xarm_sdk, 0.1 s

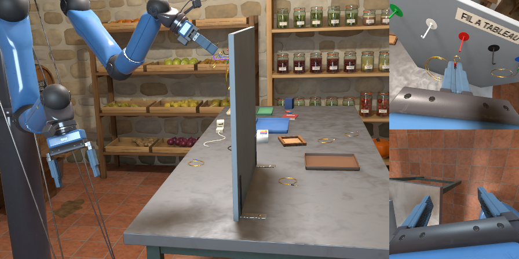R 403 -491 982, 29 -20 -94, -93 -28 -23, 94. L 691 -46 1279, 77 10 -63, 18 -98 7, 4. Base. Camera 1017 -1584 1394, -24 94 -24, 97 24 -5
right.set_servo_cartesian([402.9, -491.3, 982.3, -166.4, -15.4, -77.0])
right.set_gripper_position(850)
left.set_servo_cartesian([690.6, -45.9, 1278.7, 173.6, -50.5, 15.3])
left.set_gripper_position(33)
base.move(0.0, 0.0, 0.0)

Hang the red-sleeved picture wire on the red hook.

right.set_servo_cartesian([402.9, -491.1, 982.4, -166.4, -15.4, -76.9])
left.set_servo_cartesian([690.7, -50.4, 1278.3, 173.5, -50.5, 15.3])
left.set_gripper_position(0)
base.move(-0.2, -0.1, 0.0)
